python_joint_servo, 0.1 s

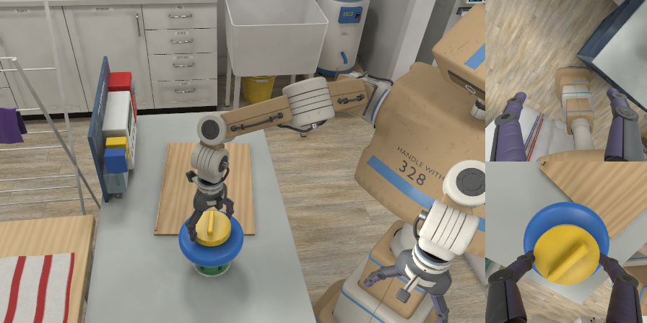R joints 117 -8 130 83 57 30 22, 448 -399 1039, 0 -1 -100, -99 14 0, 94, tips 0 -55 146, 0 56 147. L joints 134 -3 -120 80 -66 48 -98, 402 77 1170, 0 0 -100, 0 -100 0, 126, tips 0 75 146, 0 -74 147. Torso joints 587. Base. Camera 933 108 1911, -56 -48 -68, -67 74 4
right.servo_j([2.044, -0.131, 2.261, 1.451, 0.989, 0.528, 0.392])
right.gripper.move(0.094)
right.move_thumb(0.000, -0.055, 0.146)
right.move_index(0.000, 0.056, 0.147)
left.servo_j([2.331, -0.058, -2.093, 1.398, -1.150, 0.833, -1.709])
left.gripper.move(0.126)
left.move_thumb(0.000, 0.075, 0.146)
left.move_index(0.000, -0.074, 0.147)
torso.move(0.587)
base.move(0.000, 0.000, 0.000)

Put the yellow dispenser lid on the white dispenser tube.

right.servo_j([2.035, -0.124, 2.251, 1.444, 1.007, 0.521, 0.874])
right.gripper.move(0.079)
right.move_thumb(0.000, -0.023, 0.143)
right.move_index(0.000, 0.006, 0.139)
